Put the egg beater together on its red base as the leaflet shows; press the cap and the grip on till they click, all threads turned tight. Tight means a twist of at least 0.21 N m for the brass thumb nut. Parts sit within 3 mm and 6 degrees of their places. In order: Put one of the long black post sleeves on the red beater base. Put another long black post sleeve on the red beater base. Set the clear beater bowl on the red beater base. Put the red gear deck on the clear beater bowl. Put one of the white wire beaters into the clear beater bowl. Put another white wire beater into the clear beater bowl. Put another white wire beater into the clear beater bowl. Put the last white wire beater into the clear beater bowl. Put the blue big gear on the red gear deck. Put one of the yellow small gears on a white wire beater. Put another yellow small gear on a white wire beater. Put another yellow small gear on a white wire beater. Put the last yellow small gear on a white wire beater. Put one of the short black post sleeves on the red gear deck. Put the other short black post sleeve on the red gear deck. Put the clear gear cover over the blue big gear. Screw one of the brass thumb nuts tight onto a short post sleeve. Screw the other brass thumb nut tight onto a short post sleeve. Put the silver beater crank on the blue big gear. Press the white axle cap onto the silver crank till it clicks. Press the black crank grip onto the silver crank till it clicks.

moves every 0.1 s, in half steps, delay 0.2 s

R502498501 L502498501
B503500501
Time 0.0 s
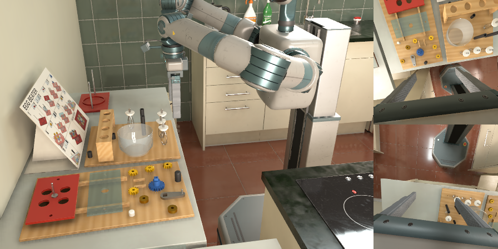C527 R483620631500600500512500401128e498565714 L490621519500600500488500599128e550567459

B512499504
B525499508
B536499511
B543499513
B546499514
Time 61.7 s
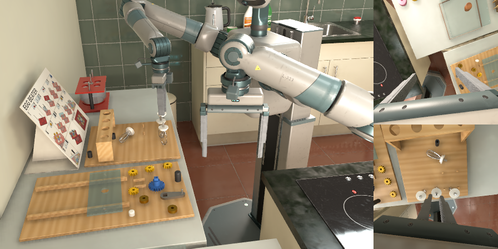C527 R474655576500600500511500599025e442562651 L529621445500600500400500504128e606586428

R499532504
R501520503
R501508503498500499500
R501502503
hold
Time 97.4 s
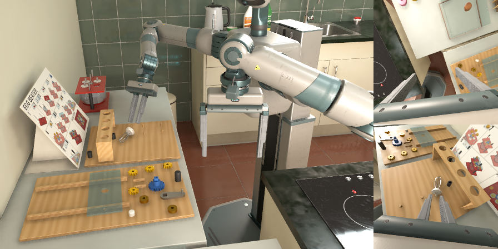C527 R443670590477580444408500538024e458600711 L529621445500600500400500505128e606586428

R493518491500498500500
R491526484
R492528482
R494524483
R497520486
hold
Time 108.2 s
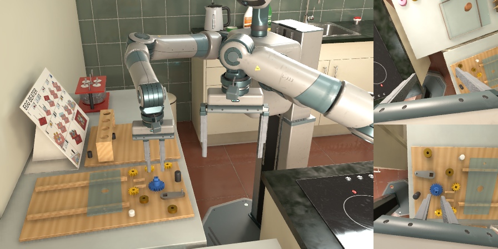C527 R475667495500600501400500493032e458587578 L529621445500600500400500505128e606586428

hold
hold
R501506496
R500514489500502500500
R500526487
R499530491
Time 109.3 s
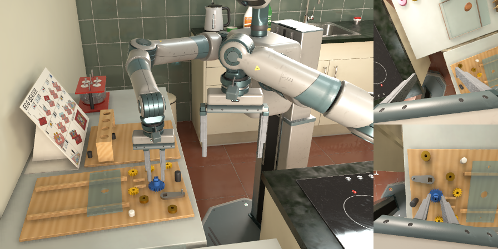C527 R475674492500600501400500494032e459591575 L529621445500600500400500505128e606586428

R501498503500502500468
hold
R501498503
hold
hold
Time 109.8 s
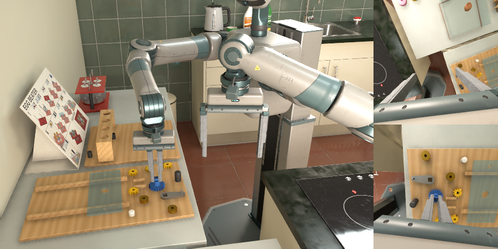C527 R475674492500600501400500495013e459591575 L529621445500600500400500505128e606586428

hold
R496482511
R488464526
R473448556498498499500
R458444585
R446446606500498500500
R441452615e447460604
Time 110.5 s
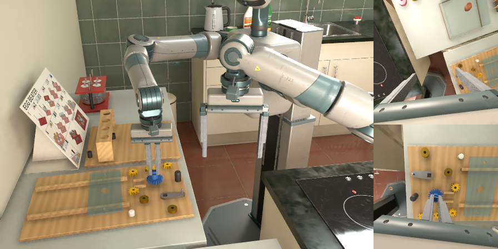C527 R471668500500600500400500494013e454586583 L530621445500600500400500505128e606586428

R440454616502498501500
R439458618
R439460618503498499500
R440462621501498498500
R439462620501496498500
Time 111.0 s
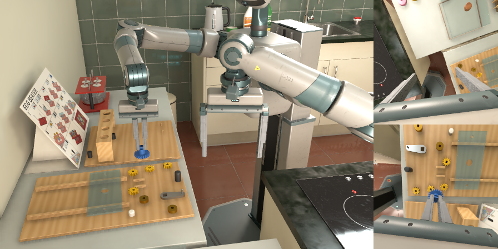C527 R458658524500600500400500493013e443578608 L529621445500600500400500504128e606586428

R438462622
R438464622e484482618
R439466620502498501500
R439468620
R439468620
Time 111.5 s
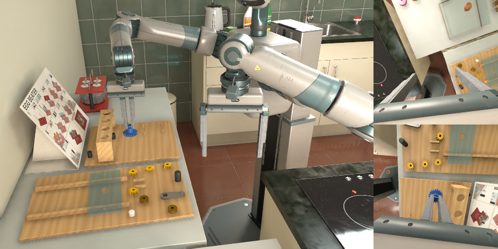C527 R444651550500600500400500491013e438575635 L529621445500600500400500505128e606586428

R438470622
R438470622502498501500
R438470622e514498605
R438470622e519496603
R438472622501498498500
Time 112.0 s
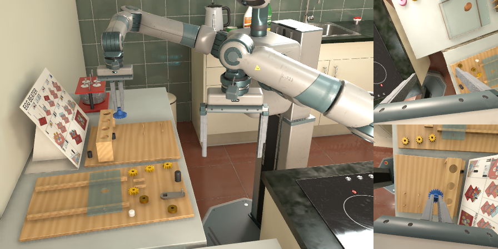C527 R429644578500600500401500490013e439574660 L529621445500600500400500505128e606586428

R438472622
R438474622502498501500
R438474622502498501500
R438476622e529508577
R438476622502498501500e531506573
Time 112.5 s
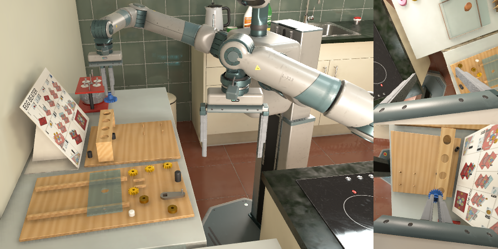C527 R417639601501600500401501488013e445576681 L529621445500600500400500505128e606586428

R438476622e530506564
R437478624502498501500e529508560
R437480624500498500500
R437480624
R438482622502498501500
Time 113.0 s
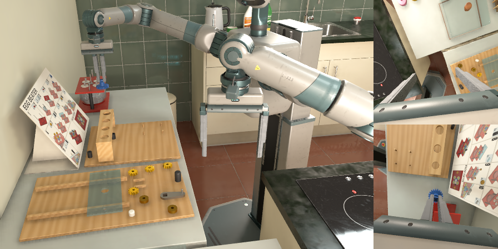C527 R403634627501600500401501487013e451577696 L529621445500600500400500505128e606586428

R438484622502498501500
R438486622
R436488621501498503500e512504519
R439494620e510502514
R440498616502498501500
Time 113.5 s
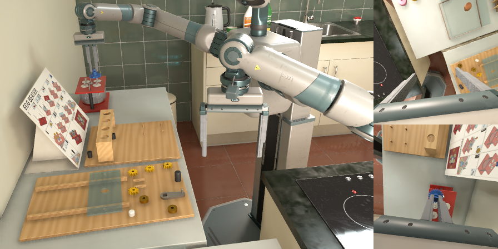C527 R389631653501600500401501485013e455580704 L529621446500600500400500505128e606586428

R451502597502498501500
R465504570
R481504540
hold
hold
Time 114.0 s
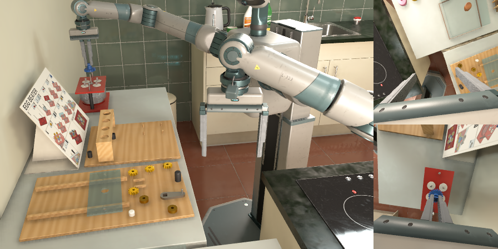C527 R379632672501600501401501484013e456581705 L529621446500600500400500505128e606586428

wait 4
R503498499
hold
hold
R503508499
R503516499
R503522499
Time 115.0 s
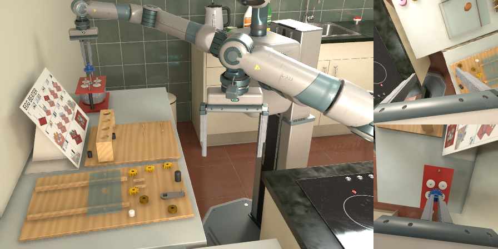C527 R379632672501600501401501484013e456581705 L529621446500600500400500505128e606586428

R503522499
R503520499
R502518501
hold
hold
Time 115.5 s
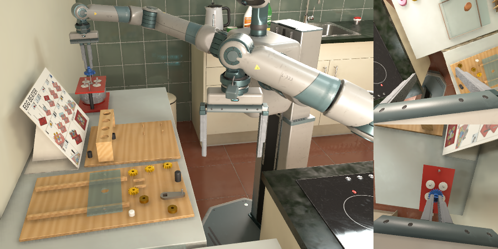C527 R379637672501600501401501484013e456583705 L529621446500600500400500505128e606586428

hold
hold
R504518500
R504536500
R502546501
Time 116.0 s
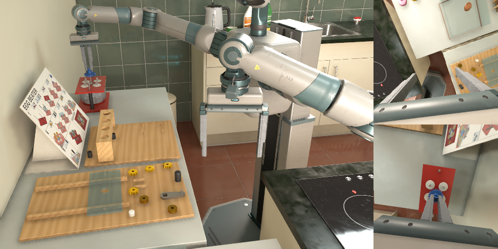C527 R379639672501600501401501484013e456584706 L529621446500600500400500505128e606586428

R502544501
R502536501
R503528499
R503514499
R503506497
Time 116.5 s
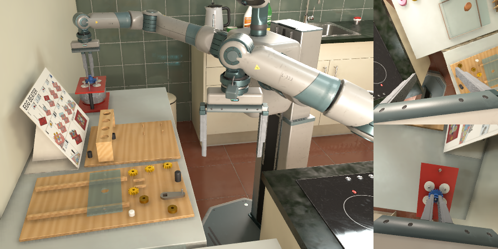C527 R379648672501600501401501484013e456587707 L529621446500600500400500505128e606586428

hold
R503500497500498500519
hold
hold
hold
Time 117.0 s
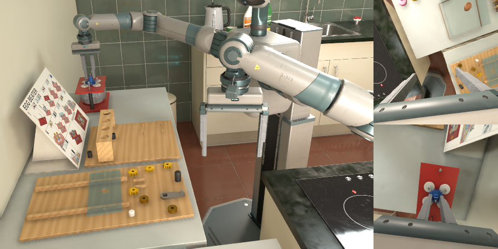C527 R379649671501600501401501483032e456588707 L529621446500600500400500505128e606586428

hold
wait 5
R502476501
R505454498500502500500
R518436468500508500500e500470489
R532434435499512502514e497466486
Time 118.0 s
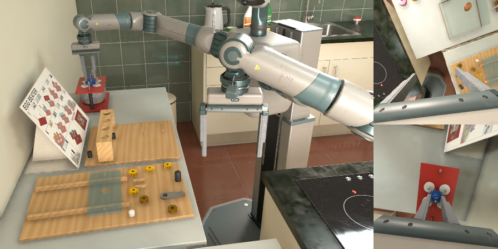C527 R379646671501600501401501484032e456587707 L529621446500600500400500505128e606586428

R548450405500516500500
R557470387500518500500
R560488379500520500500
R561498375500520500500
R563504376498520499500e478486462
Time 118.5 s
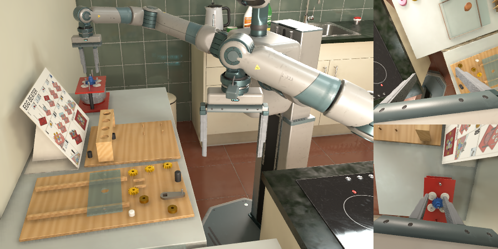C527 R387637655500600501400500494046e455582704 L529621446500600500400500504128e606586428

R563506374498518499500e476482455
R563510376498518499500
R563514376498518499500
R562516378498520499500
R560518377498520499500
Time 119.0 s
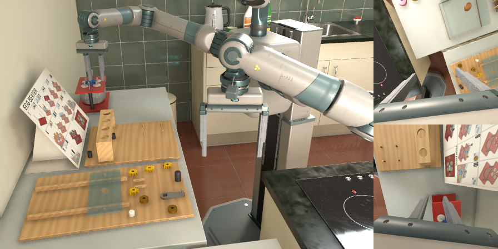C527 R400638628500600501400500508046e450578694 L529621446500600500400500505128e606586428

R560518377498520499500e468490424
R562522378498518499500e468488418
R562524378498518499500
R561524380498520499500
R561526380498520499500
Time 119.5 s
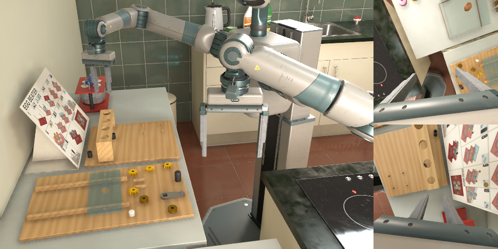C527 R414643599500600501403500524046e443576678 L529621445500600500400500505128e606586428

R560526379497520501500
R560528379497518501500e480498392
R559530381497518501500e484498387
R561530382498518499500
R561532382498520499500
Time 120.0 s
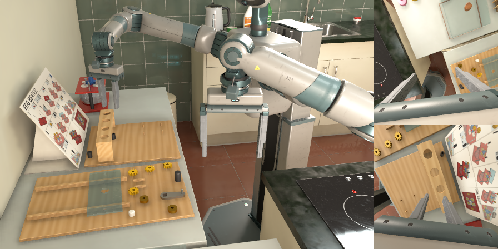C527 R427650572500600501407500537046e438575656 L529621445500600500400500505128e606586428

R558536383498520499500
R558538383497520501500
R558538383499518502500
R560540384499518502500e515520371
R558544383498518499500e520524375
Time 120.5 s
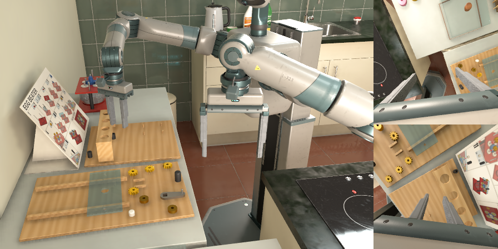C527 R438657549500600501413500549046e437578630 L529621445500600500400500505128e606586428

R557548387498520499500
R555554390497520501500
R553558398497518501500
R541552419497514501500
R530542443497510501500
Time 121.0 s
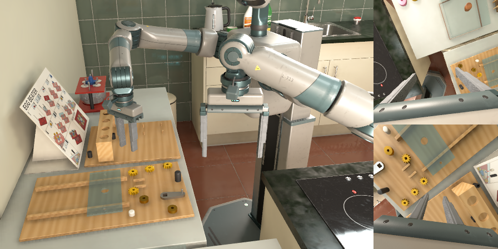C527 R450667524500600501421500561046e443584604 L529621445500600500400500505128e606586428

R516524469
hold
R502502501
hold
hold
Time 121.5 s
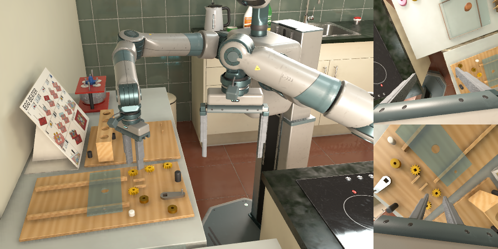C527 R454674514500600500425500566046e446588597 L529621445500600500400500505128e606586428

hold
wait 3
R499498504
hold
hold
hold
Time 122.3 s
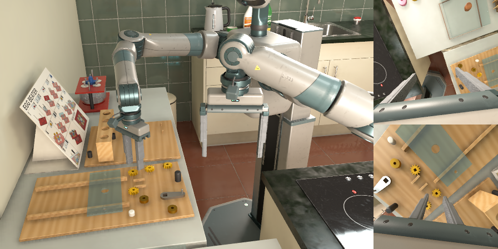C527 R454675514500600500425500566046e445588597 L529621445500600500400500505128e606586428

R497504497500502500500
R493514491500504500500
R491524490
R492528493
R497526497
R500520500
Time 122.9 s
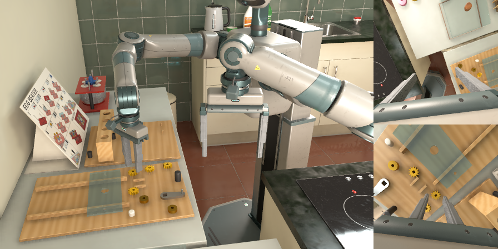C527 R453678512500600500426500567046e446591595 L529621445500600500400500505128e606586428

hold
hold
hold
R501498503500500500481
hold
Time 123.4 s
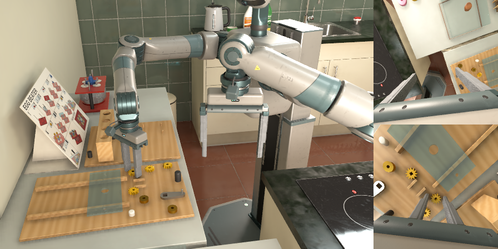C527 R452681512500600500426500567046e446593595 L529621445500600500400500505128e606586428

hold
hold
hold
R501498503500500500493
hold
R501498503500500500504
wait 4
R500478504
R499456508
R487430529
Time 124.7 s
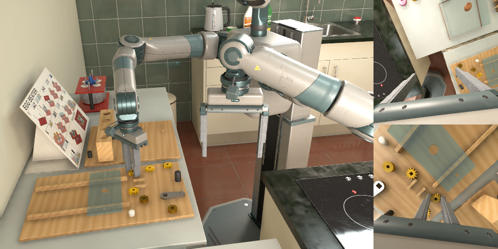C527 R452680512500600500426500567033e446592595 L529621445500600500400500505128e606586428

R473418556
R458420585500498500500
R451430603
R448442613501498498500e472464605
R444450616501498498500e476466611
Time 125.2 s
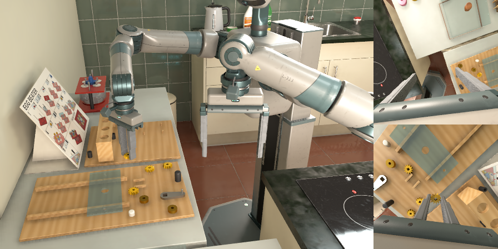C527 R446665524500600500425500566033e442583608 L529621445500600500400500505128e606586428

R444454618
R443458620502498501500
R443460620502496501500
R442464622
R442466622
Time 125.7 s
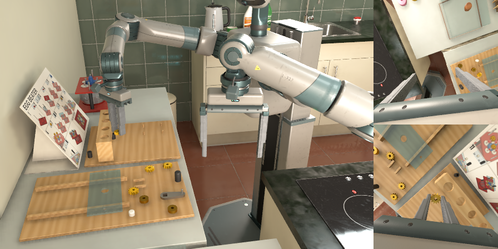C527 R433655551500600500424500565033e438576633 L529621445500600500400500505128e606586428

R440468621500498500500
R442470622
R442472622500498500500e512496600
R442472623e516496595
R440472623503498499500e519498592
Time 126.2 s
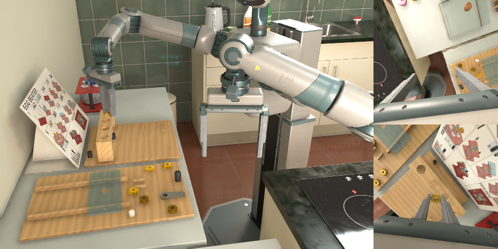C527 R421649574500600499423500564033e438575658 L529621445500600500400500505128e606586428

R440474623e519506586
R442476623502496501500e523504583
R442478623
R442478623
R442480623500498500500
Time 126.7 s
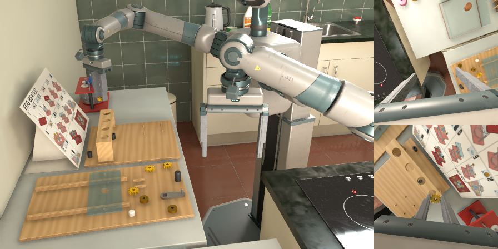C527 R408644600500600500422500562033e443576678 L529621445500600500400500505128e606586428

R440482623500498500500
R440482623
R442484623502498501500e521506546
R442484623502496501500e521506542
R442486623e517506534
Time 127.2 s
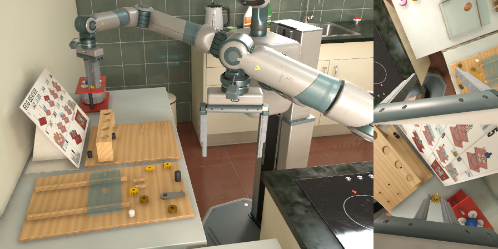C527 R394640629501600500421501561033e449578692 L529621446500600500400500505128e606586428

R442490623e515508529
R440494623502498501500
R442496622
R444500616502498501500
R456504597
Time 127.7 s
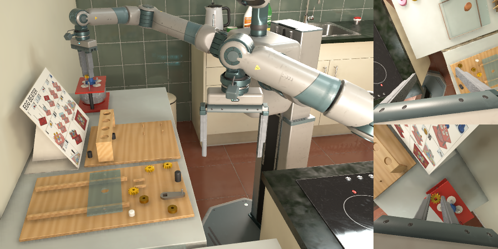C527 R382638652501600500420501559033e452580699 L529621446500600500400500505128e606586428

R467506571501498503500
R483504541
hold
R499498504
hold
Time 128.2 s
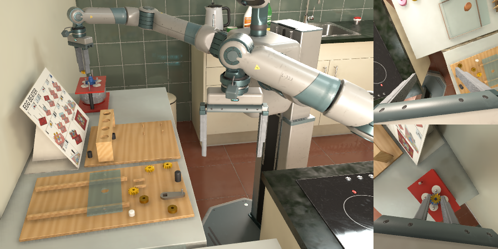C527 R375639667500600500419500558033e453582700 L529621446500600500400500505128e606586428

hold
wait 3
R504498500
hold
R504498500
hold
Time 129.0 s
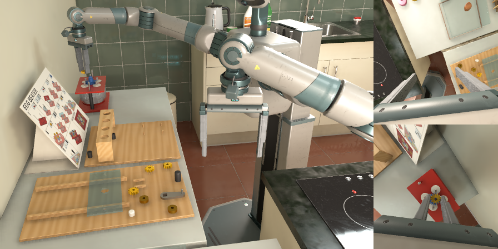C527 R375639666500600501419500558033e453582700 L529621446500600500400500505128e606586428

hold
R498510495
R495524490
R493540485
R495546485
R497542490
R500534496
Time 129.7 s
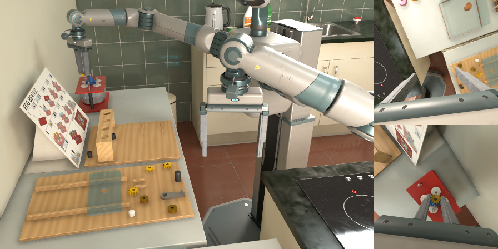C527 R374644664500600501419500559033e451584699 L529621446500600500400500505128e606586428

R502526501
R502522501
R502520501500502500500
R502516501
R502510501
